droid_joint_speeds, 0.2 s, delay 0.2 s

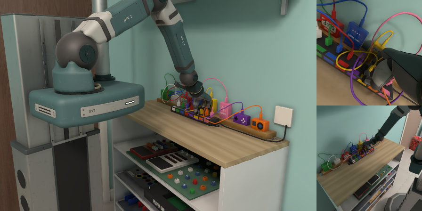R joints -87 53 98 -13 15, 71 633 27, -15 11 -98, 26 96 7, 4, tips 20 33 106, 18 60 108, 6 45 63. Torso joints 712. Base. Camera 743 -430 376, -65 73 -24, 75 67 1

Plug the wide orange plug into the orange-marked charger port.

[-0.01, -0.09, 0.06, 0.03, 0.00, 1.00, 0.000, 0.000, 0.000, 0.000, 0.000, 0.000, 0.000, 0.000, 0.000, 0.000, 0.000, 0.000, 0.00]
